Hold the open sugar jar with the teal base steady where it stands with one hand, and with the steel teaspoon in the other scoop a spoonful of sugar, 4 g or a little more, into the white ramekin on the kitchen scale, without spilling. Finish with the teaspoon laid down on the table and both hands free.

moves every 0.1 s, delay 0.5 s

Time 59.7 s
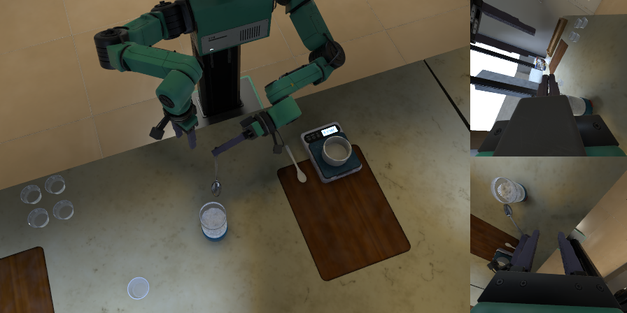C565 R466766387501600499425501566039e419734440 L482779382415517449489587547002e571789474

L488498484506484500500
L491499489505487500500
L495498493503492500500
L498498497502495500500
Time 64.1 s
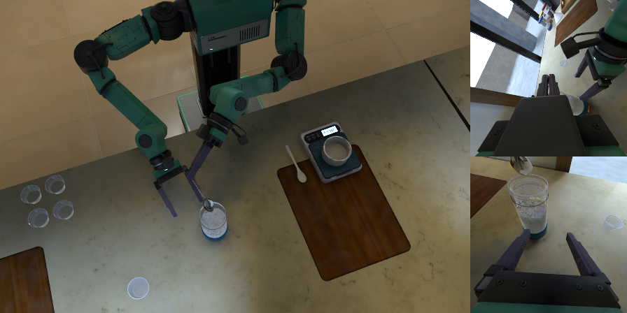C565 R464817356547555431416502446076e394765455 L467778365450533420463575554002e541789465

R506503498494484493500
R505501498494485493500
R505502499495486493500
R504501499495488494500
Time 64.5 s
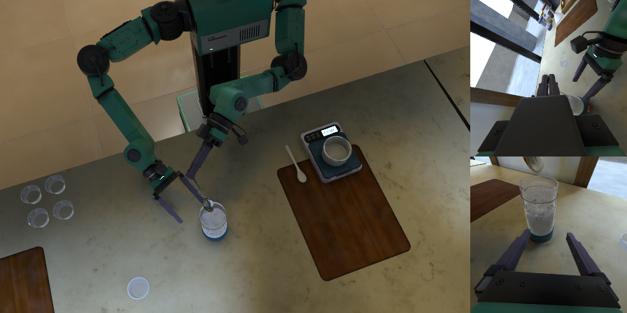C565 R466819354567543440432503427079e395766453 L467778365450533420463575554002e541789465

R503500500496492496500
R503500501498495498500
hold
hold
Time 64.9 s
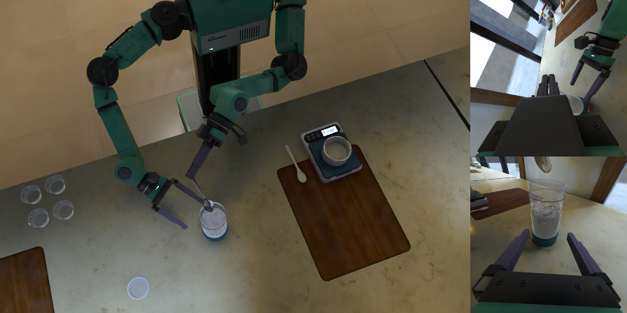C565 R468821352583531454451502413079e401770446 L467778365450533420463575554002e541789465

hold
hold
R503499501
R506500500
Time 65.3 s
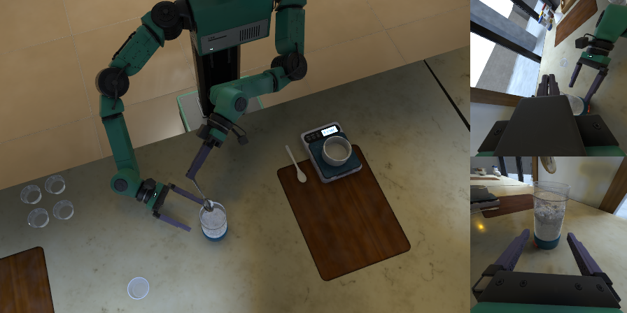C565 R470822352590524463462500408079e408774441 L467778365450533420463575554002e541789465

R511502498
R516503496
R522505493
R524505492
R523505493
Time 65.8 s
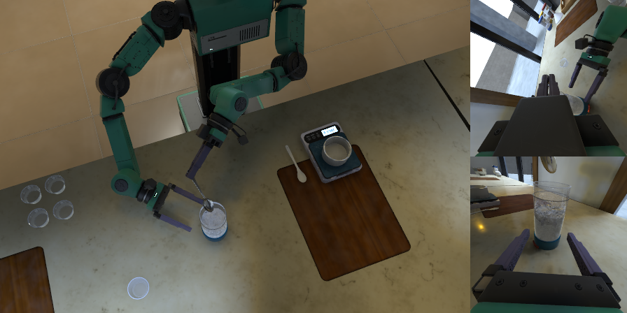C565 R470822352590524463462500408079e408774440 L467778365450533420463575554002e541789465

R520503494
R514502496
R509501498
R504500500
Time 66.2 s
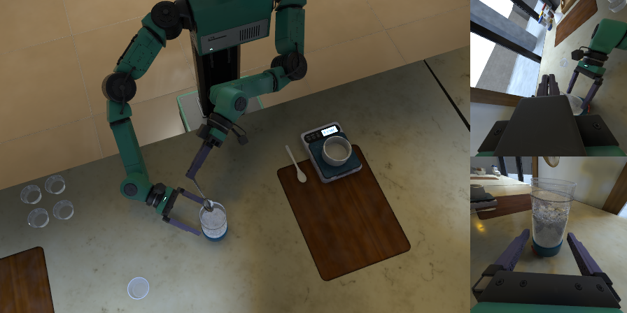C565 R478824349590524463462500407079e413776438 L467778365450533420463575554002e541789465

hold
hold
R501498502500500500490
hold
